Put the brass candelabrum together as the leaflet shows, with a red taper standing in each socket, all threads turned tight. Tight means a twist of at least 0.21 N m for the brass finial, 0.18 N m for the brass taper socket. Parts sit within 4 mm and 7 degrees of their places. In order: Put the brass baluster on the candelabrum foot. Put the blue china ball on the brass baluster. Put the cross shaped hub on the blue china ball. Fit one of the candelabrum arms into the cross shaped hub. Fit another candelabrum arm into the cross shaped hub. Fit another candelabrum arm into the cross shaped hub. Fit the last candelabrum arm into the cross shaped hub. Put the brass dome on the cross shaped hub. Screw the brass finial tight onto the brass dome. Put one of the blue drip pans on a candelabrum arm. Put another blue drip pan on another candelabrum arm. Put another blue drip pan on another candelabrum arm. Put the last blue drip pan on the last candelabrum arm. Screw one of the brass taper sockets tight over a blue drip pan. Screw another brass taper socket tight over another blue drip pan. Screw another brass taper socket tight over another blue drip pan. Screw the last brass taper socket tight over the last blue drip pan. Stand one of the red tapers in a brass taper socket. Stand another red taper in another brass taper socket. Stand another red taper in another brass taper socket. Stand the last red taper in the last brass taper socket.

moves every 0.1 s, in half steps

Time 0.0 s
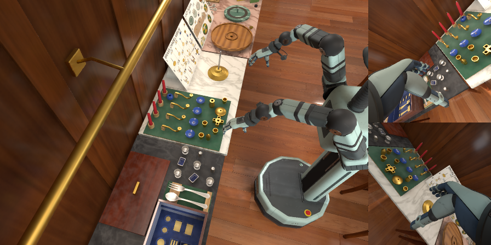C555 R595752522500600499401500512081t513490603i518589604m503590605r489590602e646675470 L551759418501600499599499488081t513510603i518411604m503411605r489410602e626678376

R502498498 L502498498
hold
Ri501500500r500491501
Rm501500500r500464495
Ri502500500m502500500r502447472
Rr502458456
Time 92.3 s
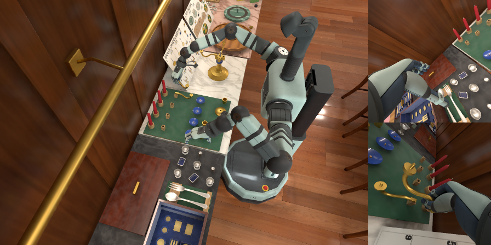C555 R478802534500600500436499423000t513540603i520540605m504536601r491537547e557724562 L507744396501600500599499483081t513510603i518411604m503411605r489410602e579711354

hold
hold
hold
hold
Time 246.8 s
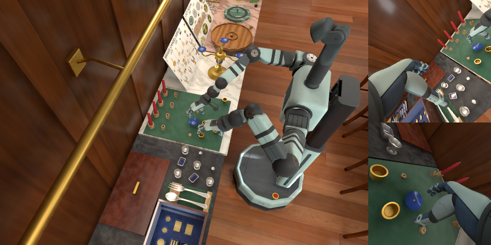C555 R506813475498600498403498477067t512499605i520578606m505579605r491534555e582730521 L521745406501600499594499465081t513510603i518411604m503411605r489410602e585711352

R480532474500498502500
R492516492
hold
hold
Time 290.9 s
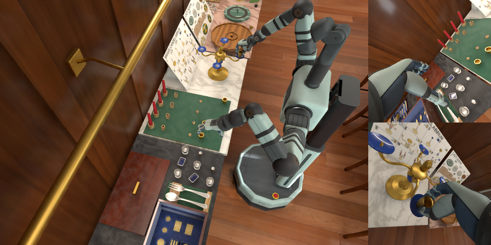C555 R579778578500600500433500574023t513521604i521557605m504556605r492536547e631674533 L521744406501600499594499465081t513510603i518411604m503411605r489410602e585711352

R502498500500530500500
R504498500500532500500e464506462
R504498502500534500500
R504498500500534500500
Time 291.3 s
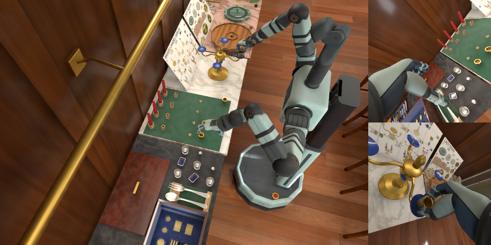C555 R579778578500600499452501588023t512521604i521556605m504556605r492536547e624674525 L521745406501600499594499465081t513510603i518411604m503411605r489410602e585711352

R504498500502532500500
R504498502500532500500
R504498502500532500500
R504498502500524500500
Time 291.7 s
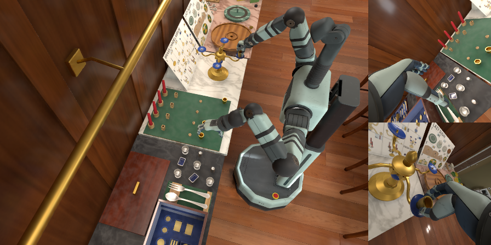C555 R579778578500600500475500597023t511521604i521556605m505557605r492536547e619676520 L521745406501600499594499465081t513510603i518411604m503411605r489410602e585712352

R504498502500516500500
R504498502500512500500
R504498502500512500500t508531487i497482493m500485493
R504498502500512500500
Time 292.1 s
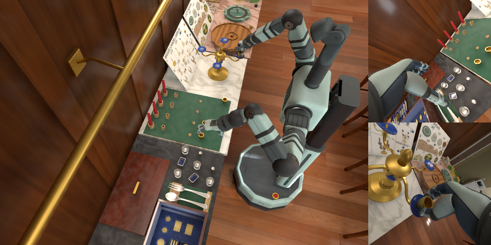C555 R579778578500600500485500599023t510521604i521556605m505557605r492536547e617677519 L521744406501600499594499465081t513510603i518411604m503411605r489410602e585712352

R504498500500512500500
R504498500500520500500
R504498502500528500500
R504498502500524500500
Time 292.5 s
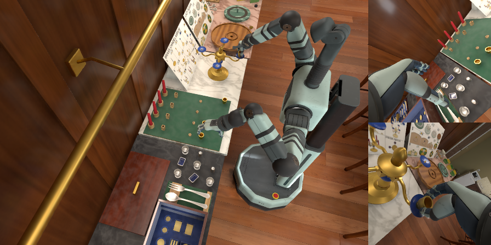C555 R579778578501600500499500600023t510521604i521556605m506557605r492536547e615678518 L521744406501600499594499465081t513510603i518411604m503411605r489410602e585711352

R504498500500516500500
R504498500500512502500t510531487
R504498502500512502500
R504498502500512500500
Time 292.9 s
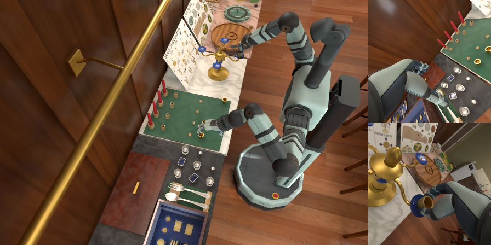C555 R579778578500600500509500600023t510521604i521556605m506557605r492536547e613679517 L521744406501600499594499465081t513510603i518411604m503411605r489410602e585711352

R504498502500512500500
R504498502500512500500t511532486
R502500502500496500500
hold
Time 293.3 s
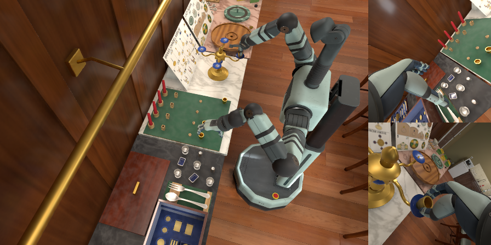C555 R579778578501600500513500599023t511521604i521556605m506557605r492536547e612680517 L521745406501600499594499465081t513510603i518411604m503411605r489410602e585711352

hold
hold
hold
hold
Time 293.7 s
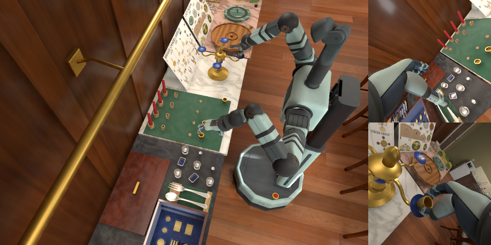C555 R579778578500600500511500599023t512521604i521556605m506557605r492536547e613680517 L521744406501600499594499465081t513510603i518411604m503411605r489410602e584711352

hold
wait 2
R504498500
hold
hold
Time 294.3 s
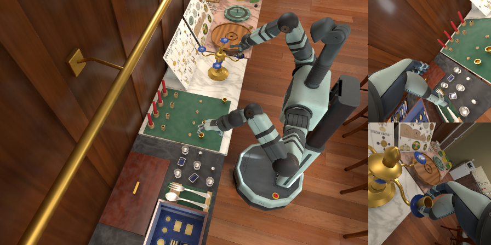C555 R579778578500600500511500599023t516521604i521555605m506557604r492536547e613680517 L521745406501600499594499465081t513510603i518411604m503411605r489410602e584711352

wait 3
R504496502
hold
hold
R504498500500512500500
R504498500500522500500
R504496502500526500500
